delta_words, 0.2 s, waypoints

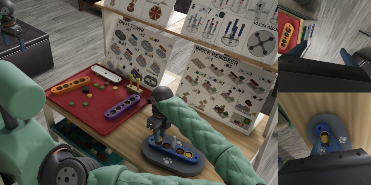R 93 904 880, 0 100 -1, 73 0 68, 25. L -639 763 1384, 0 100 0, -86 0 52, 110. Camera 989, 1 61 79, 100 -1 0

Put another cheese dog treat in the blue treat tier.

R down 16 away 1 tipaway 0 close 6 L right 0 tipaway 0
